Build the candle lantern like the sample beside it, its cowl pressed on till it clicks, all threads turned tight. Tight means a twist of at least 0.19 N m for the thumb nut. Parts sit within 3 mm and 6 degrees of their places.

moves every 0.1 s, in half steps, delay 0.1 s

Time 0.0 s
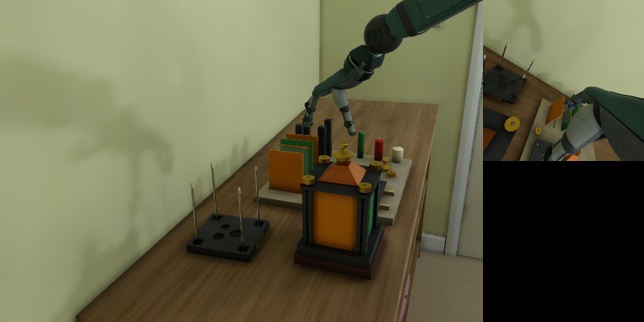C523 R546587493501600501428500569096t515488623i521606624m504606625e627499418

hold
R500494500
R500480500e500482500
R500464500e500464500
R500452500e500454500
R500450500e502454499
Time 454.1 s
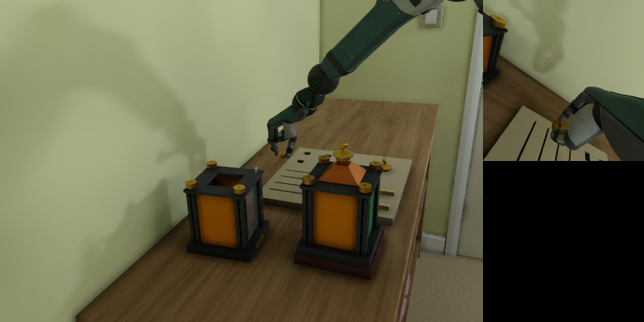C523 R519614524500600501419499559009t515529624i516562625m507545563e601507468

R460458408499484498500
R461458406499484498500
R461456406498484501500
R461458406500484500500
R462458408500484500500
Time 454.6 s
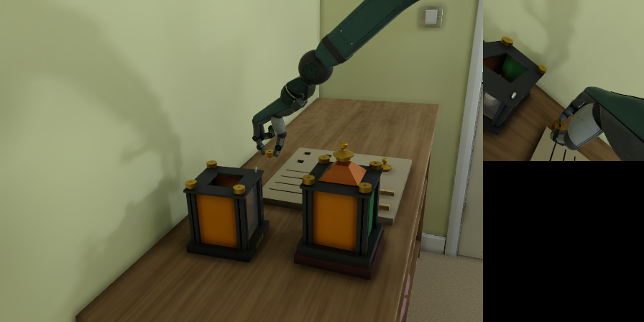C523 R510603501500600500411500546009t515529624i516562625m507545563e601499456

R464460409500484500500
R470476425500486500500
R478500449500492500500
R487514473500496500500
hold
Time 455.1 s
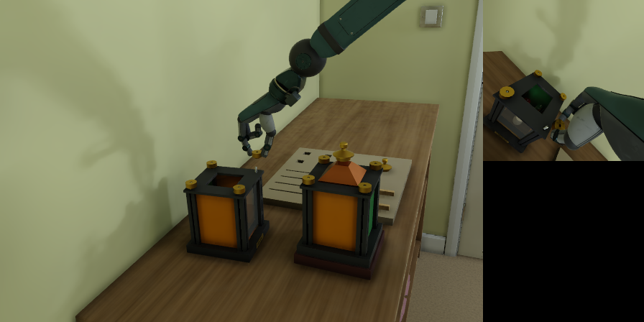C523 R503598483500600500407500536009t515529624i516562625m507545563e600498449

R499502496500500500500
hold
R500500500
hold
hold
hold
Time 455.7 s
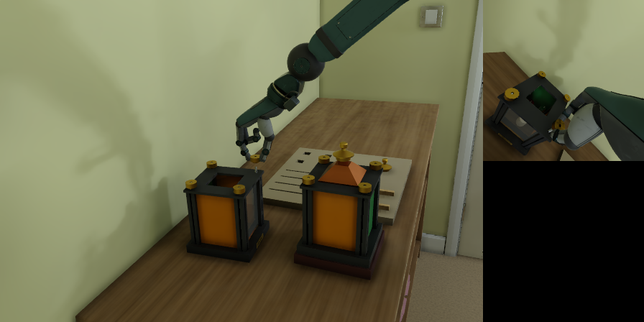C523 R502599482500600500406500535009t515529624i516562625m507545563e600498449

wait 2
R500502500
R500506500
R500510500
R500510500
R500510500
R500510500
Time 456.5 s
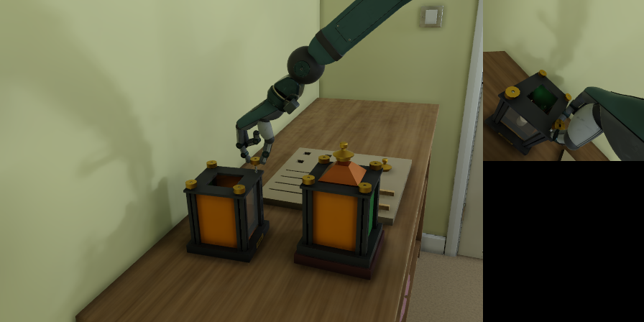C523 R502601482500600500406500535009t515529624i516562625m507545563e599499450

R500510500
R500510500
R500510500
R500510500
R500508500
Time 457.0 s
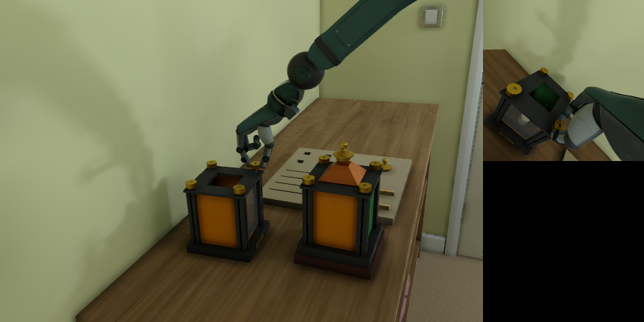C523 R502603482500600500406500535009t515529624i516562625m507545563e598500450

hold
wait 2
Rt501508498i502492498m500500501
Rt500496500i500504500m500500502
Rt498495500i501505500m500500503
Rt494497500i506503500m500500503
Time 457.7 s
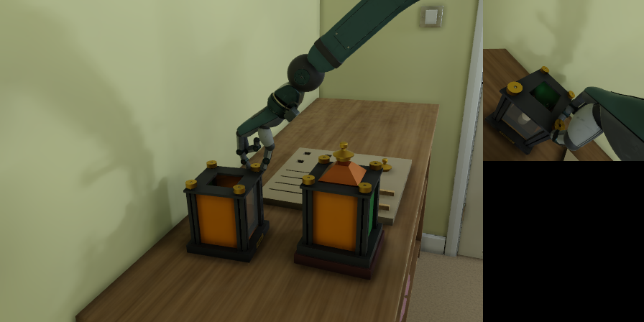C523 R502604482500600500407500535013t515526624i516564625m507544565e598500450

Rt488502500i511498500
Rt486506500i513494500m500500502
Rt490508500i509493500
Rt499510500i501491499m500500502
Rt508514498i494486496
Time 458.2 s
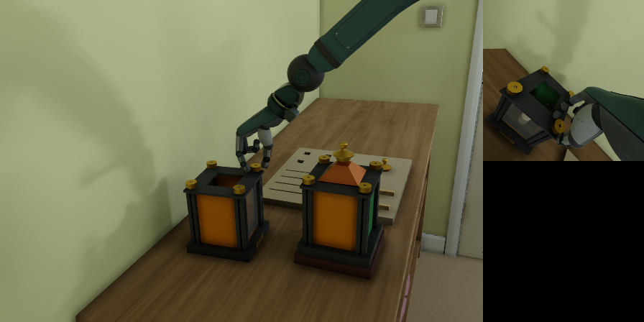C523 R502604482500600500406500535004t501533624i530559625m507544568e598500450

Rt513516497i492484494
Rt514510499i494488496
Rt514510498m500500501
R499500498499500498500t514511497i494488494
Rt514512496i493488494
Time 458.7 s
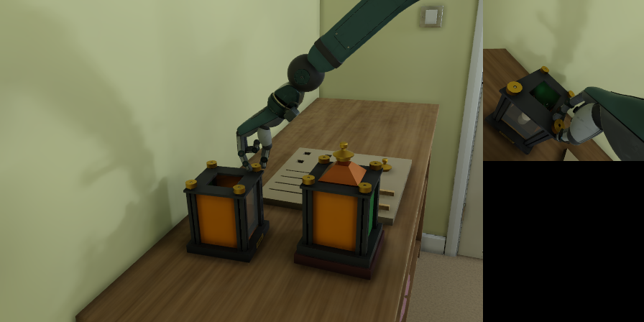C523 R502604482500600500407500536002t505533624i527557625m507544569e598500450

Rt514513495i493487493
Rt514515495i493487494
Rt514516495
Rt513518494i497485494
hold
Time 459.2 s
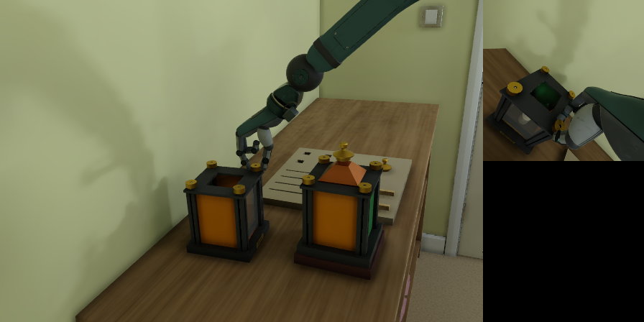C523 R502604482500600500407501536009t512529625i517561625m507544569e598500450

Rt505500499i498502500
Rt503497499i499504500
Rt502496500i499505500
Rt496497500i503503500
Rt489500500i509500500
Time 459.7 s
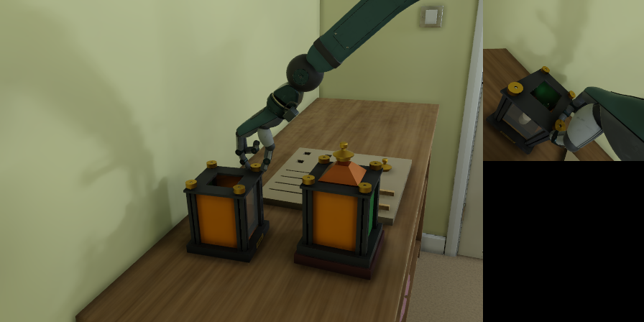C523 R502604482500600499407501536015t516525624i516566625m507544569e598500450

Rt485505500i514495500
Rt487507500i513493500
Rt495509500i506491499
Rt505513499i497488497
Rt512516498i492484495
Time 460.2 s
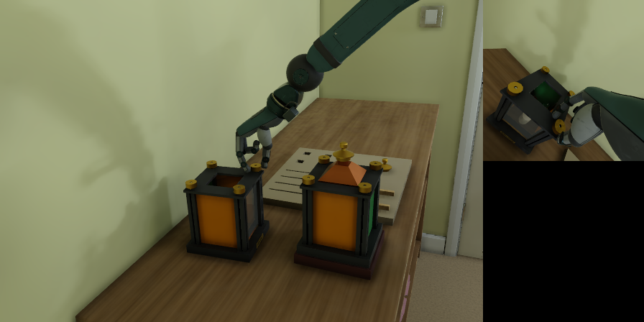C523 R502604482500600499407501536002t502533624i529557625m507544569e598500450

Rt514511499
Rt513511498i493489496
Rt513512497i493489495
Rt513513496i493488494
Rt513514495
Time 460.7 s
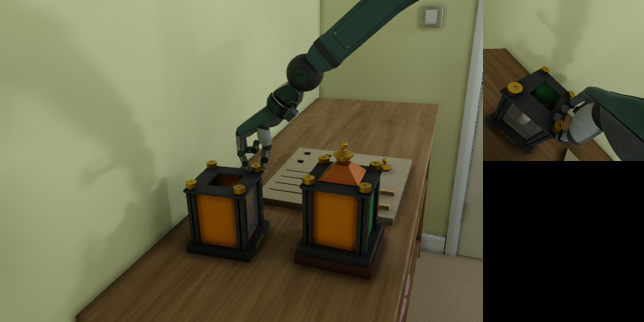C523 R502604482500600500407501536005t506531625i525558625m507544569e598500450

Rt514515495i495487494
Rt513517494
Rt513518494i496485494
hold
Rt506500500i496501500
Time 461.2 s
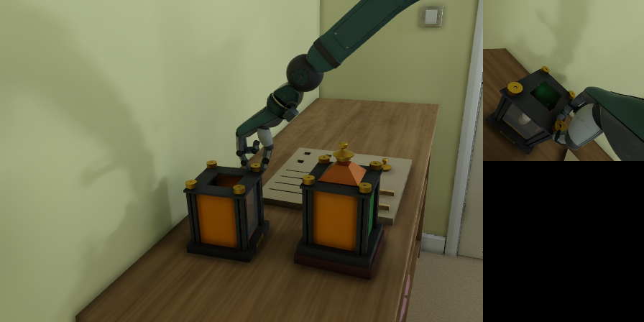C523 R502604482500600500407500536009t513529625i518561625m507544569e598500450

Rt504498499i497503499
Rt502496499i498505499
Rt499497499i501503499
Rt492499500i507501500
Rt486504500i512497500
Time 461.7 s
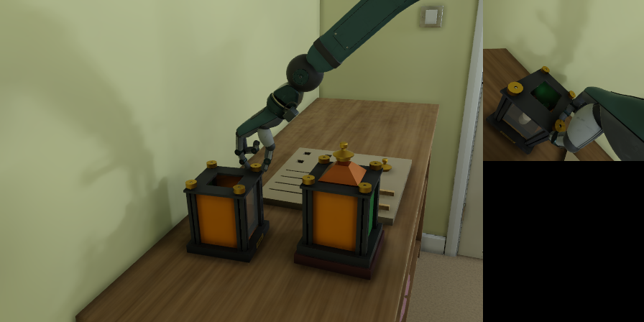C523 R502604482500600499407501536016t515525624i517566625m507544569e598500450

Rt485507500i514493500
Rt491508500i509492500
Rt501511500i500489499
Rt509515498i493485496
Rt512516497i491484494
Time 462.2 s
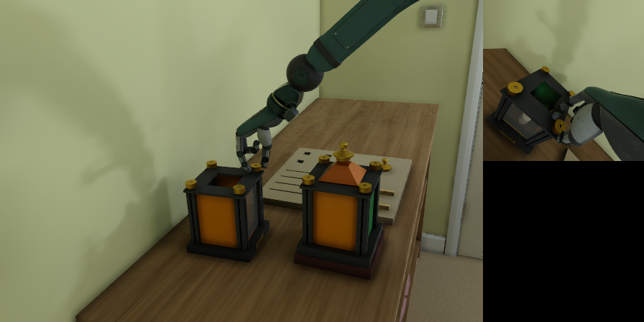C523 R502604482500600499407501536002t502533624i529556625m507544569e598500450

Rt514511498i494489495
Rt514511498i494489495
Rt514512497
Rt514514496i494488494
Rt513515495i494487494
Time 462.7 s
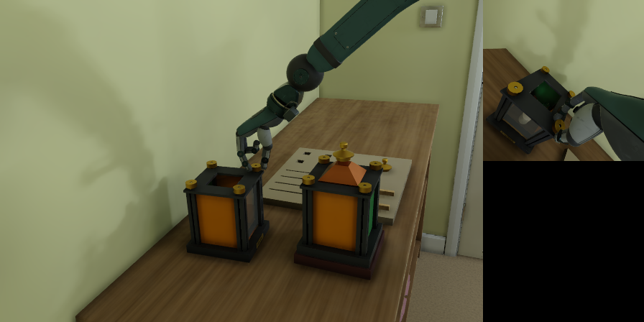C523 R502604482500600499407501536006t507530625i525558625m507544569e598500450

Rt513517494i494487494
Ri495485494
hold
Rt506519493i499484494
Rt500499499i498502500
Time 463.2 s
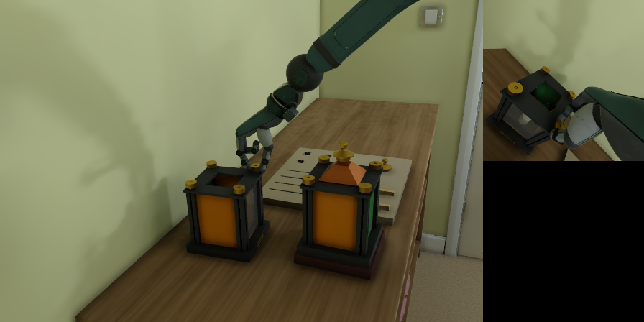C523 R502604482500600499407501536009t518529625i516561625m507544569e598500450

Rt499496499i498505500
Rt497496500
Rt493498500i504503500
Rt488501500i511499500
Rt485506500i515495500
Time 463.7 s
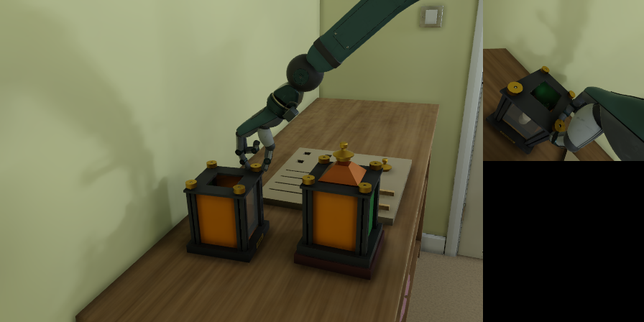C523 R502604482500600499407501536015t512525624i519566625m507544569e598500450

Rt488508499i511493499
Rt496510500i503491499
Rt506513499i495487497
Rt512516498i492484495
Rt515511499i494488496
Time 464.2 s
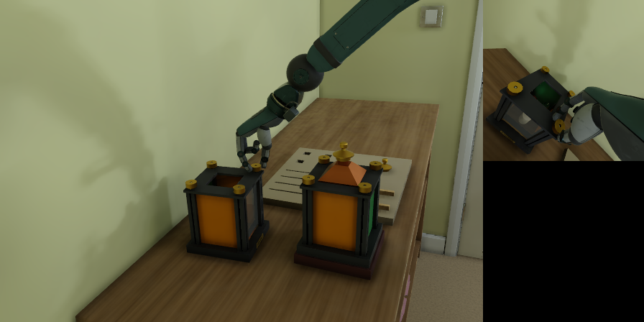C523 R502604482500600499407501536001t502534624i527556625m507544569e598500450

Rt514510498
Rt514511497i494489495
Rt514513496i494488494
Rt513514495i493487493
Rt513516495
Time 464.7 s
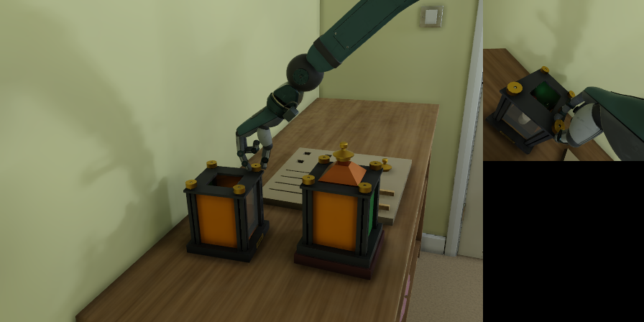C523 R502604482500600500407501536006t508530625i523559625m507544569e598500450

Rt512517494i495486494
Rt511518494
hold
Rt504500499i499501500
Rt502497499i499504500
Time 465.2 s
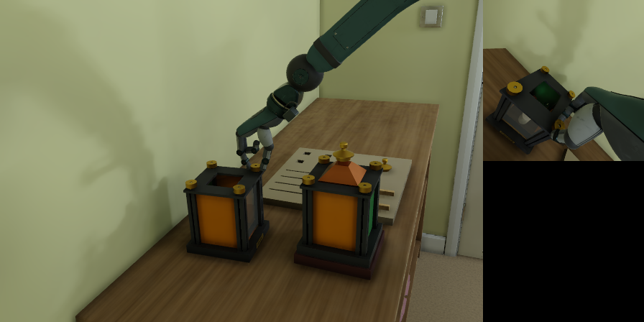C523 R502604482500600500407501536009t516529625i516562625m507544569e598500450

Rt502496500i499505500
Rt498497500i502503500
Rt491500500i508501500
Rt485504500i513496500
Rt485507500i513493500
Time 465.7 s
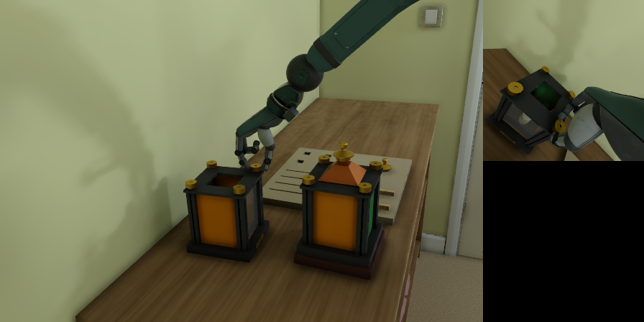C523 R502604482500600499407501536014t509526624i523565625m507544569e598500450

Rt493509500i507492499
Rt503512499i499489498
Rt511515498i493485495
Rt512516497i492485495
Rt514510498i494489495
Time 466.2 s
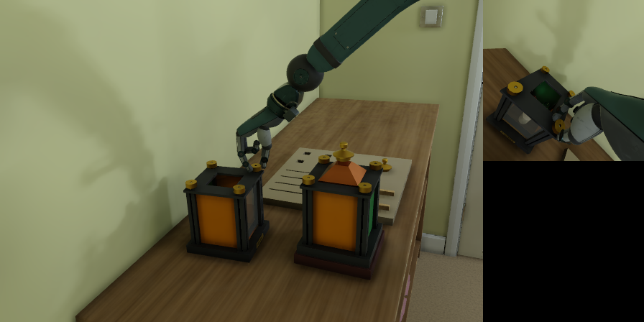C523 R502604482500600499407501536001t503534624i528555625m507544569e598500450

Ri494489495
Rt514511497i494489495
Rt514513496i493488494
Rt514515495
Rt513516494i495486494
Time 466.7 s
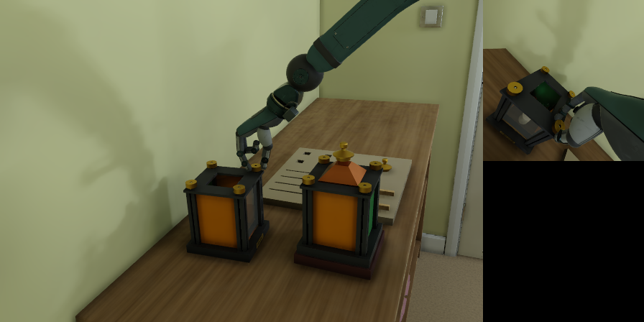C523 R502604482500600500407501536007t508530625i522559625m507544569e598500450

Rt512518494
Ri498485494
Rt509519494
Rt504499500i497503500
Rt503496499i498505500
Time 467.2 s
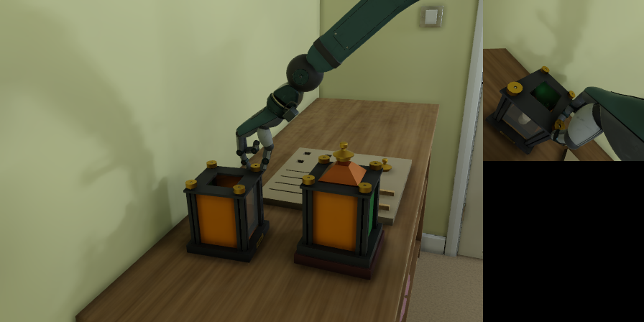C523 R502604482500600500407500536010t515528625i516562625m507544569e598500450

Rt500496499i499505499
Rt494498499i506502499
Rt488502500i512498500
Rt485506500i514494500
Rt489508500i510492500
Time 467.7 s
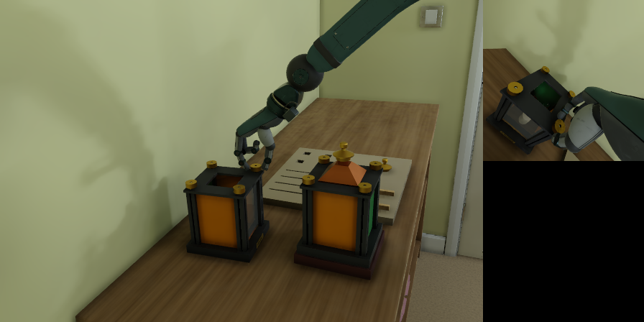C523 R502604482500600499407501536012t506527624i526564625m507544569e598500450

Rt499510500i502490499
Rt508514499i495486497
Rt512516497i491484494
Rt514511499i493488496
Rt514511498i494489495
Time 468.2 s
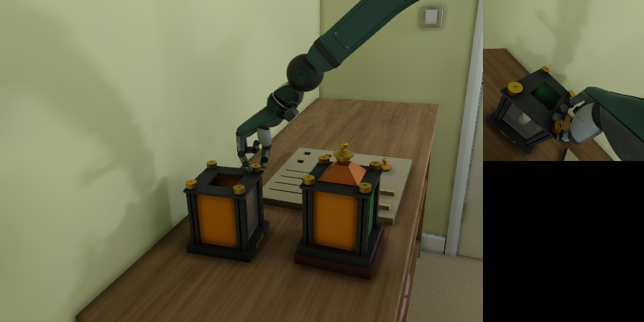C523 R502604482500600499407501536002t503534624i527556625m507544569e598500450

Rt514511497i494489495
Rt514513496i494488494
Rt514514495i494487494
Rt513516495i495486494
Rt513517494
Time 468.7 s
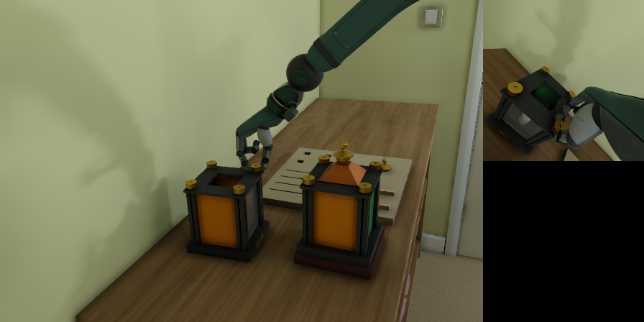C523 R502604482500600499407501536008t509530625i521560625m507544569e598500450

Ri497484494
hold
Rt505500499i497501499
Rt503497499i498504499
Rt502497499i499504499
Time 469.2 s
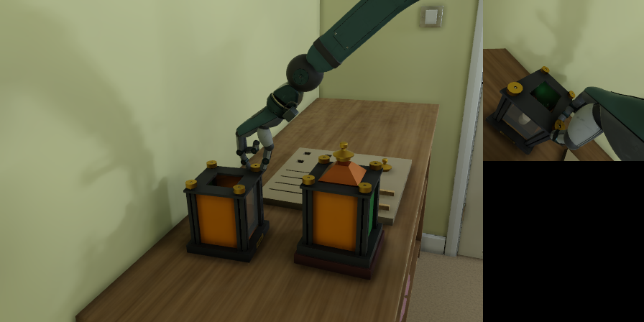C523 R502604482500600500407501536012t516527624i515564625m507544569e598500450

Rt496498500i503503500
Rt489500500i509500500
Rt485505500i514495500
R500500500t486507500i513493500
Rt495509500i506491499
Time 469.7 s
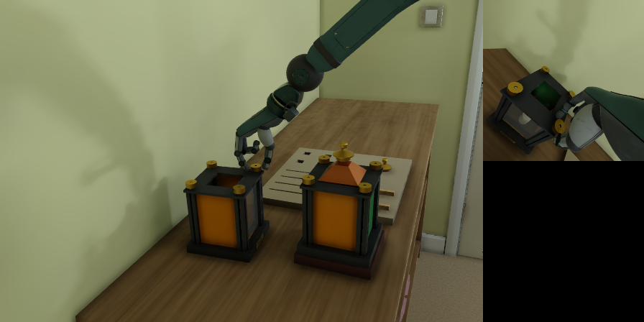C523 R502604482500600499407501536010t503529624i529562625m507544569e598500450

Rt505513499i497488497
Rt512516498i492484495
Rt515511499i493488496
Rt514511498
Ri494489495
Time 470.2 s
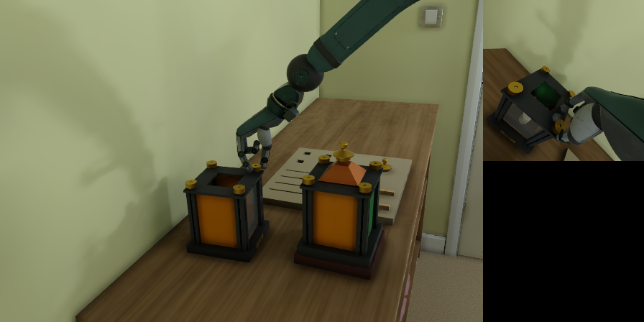C523 R502604482500600499407501536003t505532625i528556625m507544569e598500450

Rt513513496i493488494
Rt513514495
Rt513516495i493487494
Rt512517494i495486494
Rt511518494i496485494
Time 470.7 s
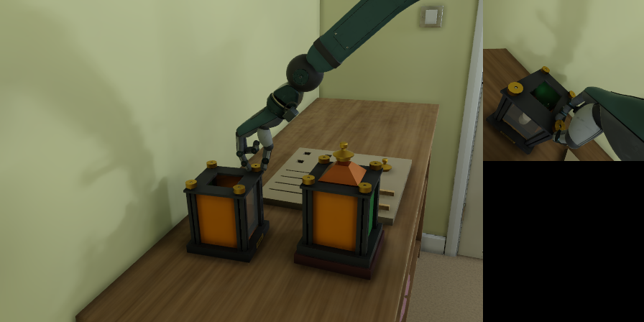C523 R502604482500600499407501535009t513529625i520560625m507544569e598500450

Rt508519493
Rt501501499i497501500
Rt499498499i499504500
Rt498496500i499505500
Rt496497500i501504500
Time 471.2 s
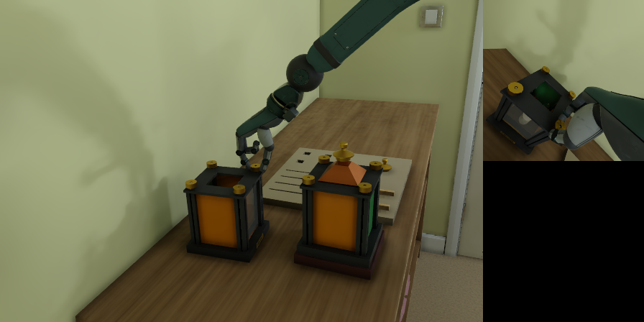C523 R502604482500600499407501536013t518527624i515564625m507544569e598500450

Rt491499500i507501500
Rt486503500i512497500
R500500500t485507500i514493500
Rt491508499i509492499
Rt501511499i500490498
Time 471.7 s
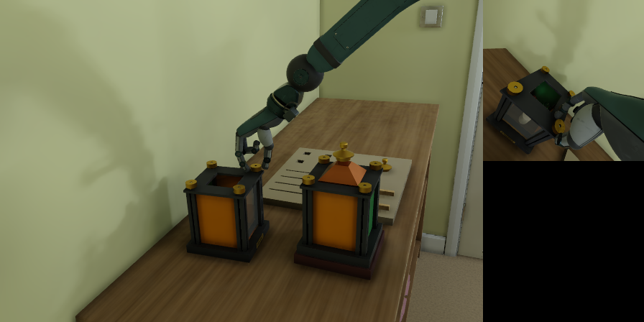C523 R502604482500600499407501536007t501530624i530560625m507544569e598500450

Rt509515498i493486496
Rt513516497i492484494
Rt514511499i494489496
Rt514510498
Rt514511497i493489495
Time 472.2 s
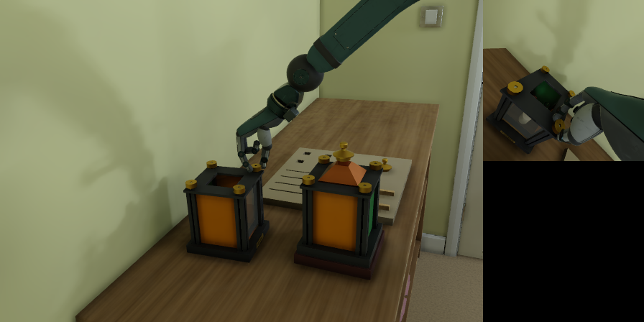C523 R502604482500600499407501536003t504533625i527557625m507544569e598500450

Rt514513496i494488494
Rt514515495i494487494
Ri495486494
Rt512517494
Ri498484494
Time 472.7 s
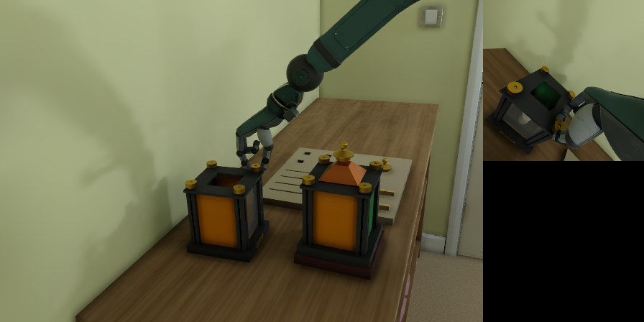C523 R502604482500600500407501536008t512529625i518561625m507544569e598500450

Rt509519494i500484494
Rt503499499i498502499
Rt502496499i498505499
Rt501496499
Rt495498500i504503500
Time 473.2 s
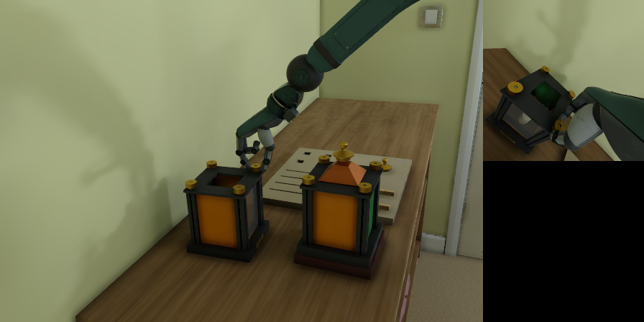C523 R502604482500600500407501536014t517526624i515565624m507544569e598500450

Rt489501500i511499500
Rt485506500i515495500
Rt488508500i511493500
Rt496510500i503491499
Rt506513499i495487497
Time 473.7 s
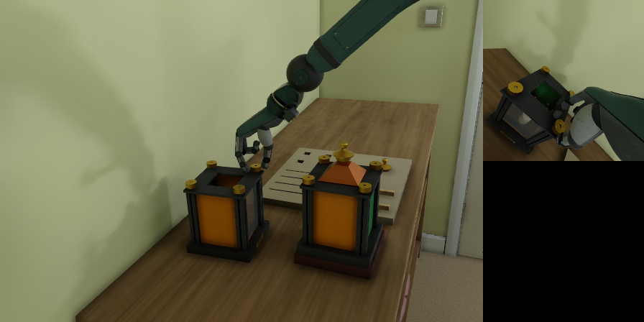C523 R502604482500600499407501536005t501532624i530559625m507544569e598500450

Rt512516497i492484495
Rt514511498i494488496
Rt514510498
Ri494489495
Rt514512496
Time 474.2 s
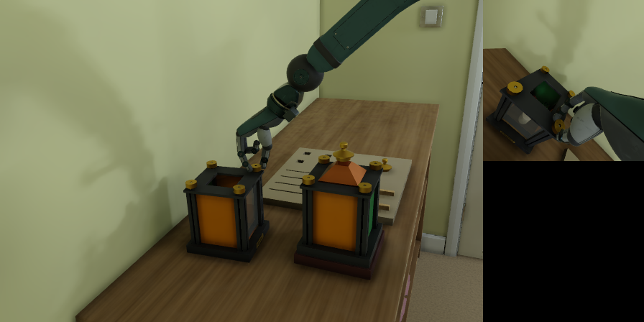C523 R502604482500600499407501536003t505533624i527556625m507544569e598500450

Ri493488494
Rt513515495
Rt513516495i495486494
Rt512518494i497485494
hold
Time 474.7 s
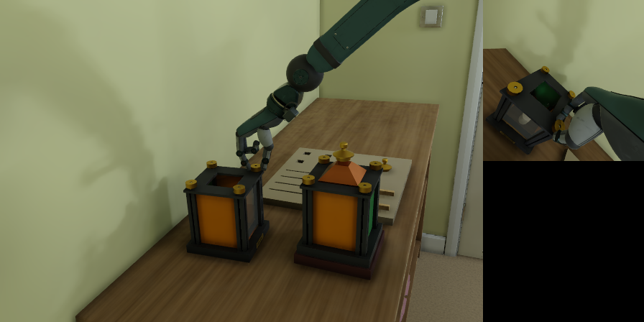C523 R502604482500600500407500536009t512529625i518561625m507544569e598500450

Rt505500499i498501500
Rt503497499i499504500
Rt502496500i499505500
Rt498497500i502503500
Rt491500500i508500500
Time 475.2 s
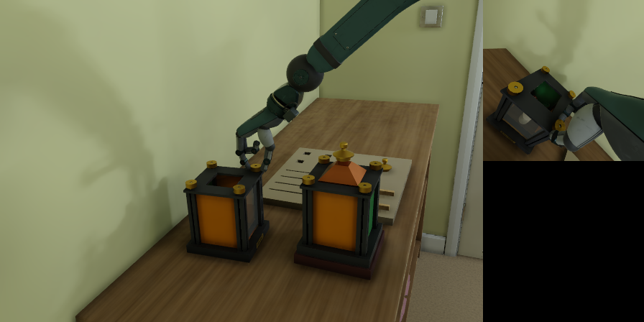C523 R502604482500600499407501536015t517525624i516566625m507544569e598500450

Rt485504500i513496500
Rt485507500i513493500
Rt493509500i507492499
Rt503512499i499489498
Rt511515498i493485495
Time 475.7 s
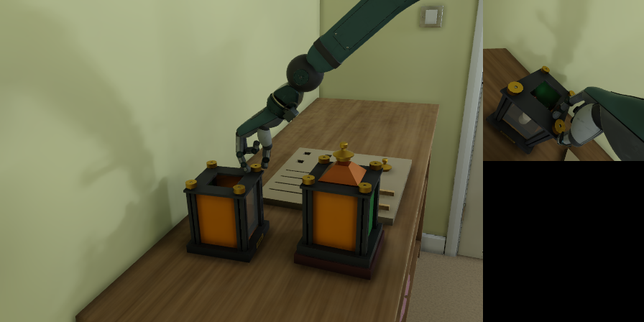C523 R502604482500600499407501536003t502533624i530557625m507544569e598500450

Rt512516497i492485495
Rt514511498i493488495
hold
Rt514512496i493488494
Rt514513496
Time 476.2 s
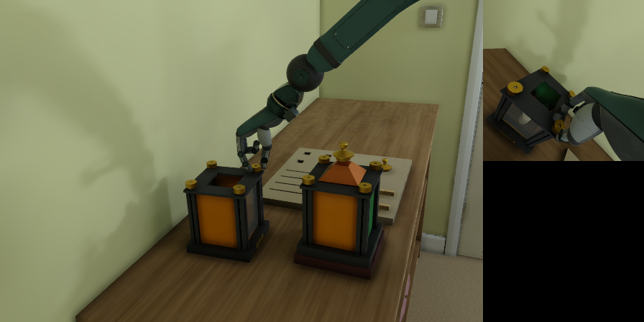C523 R502604482500600499407501536004t505532625i526557625m507544569e598500450

Rt514515495i494487494
Rt513516494i495486493
Rt513517494i496485494
Rt511518494
Rt509519494
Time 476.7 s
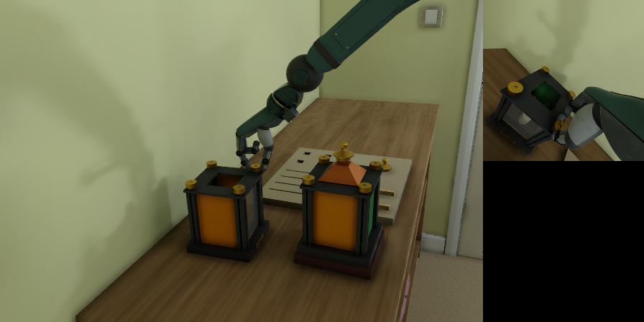C523 R502605482500600500407501536009t514529625i516562625m507544569e598500450

Rt503499500i499502500
Rt502496500i499504500
Rt499496499i500504499
Rt493498499i505502499
Rt487502500i511498500
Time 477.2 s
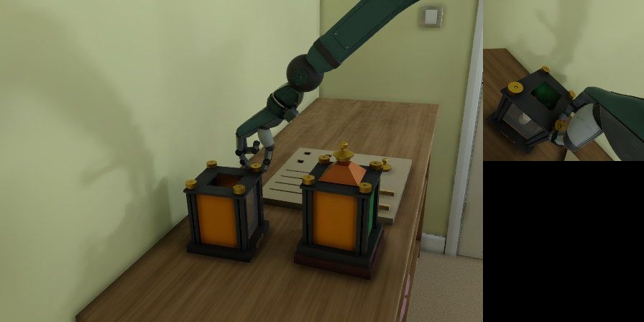C523 R502604482500600499407501536015t515525624i517566625m507544569e598500450

Rt485506500i514494500
Rt489508500i510492500
Rt498511500i502490499
Rt508514498i495486496
Rt513516497i492484494
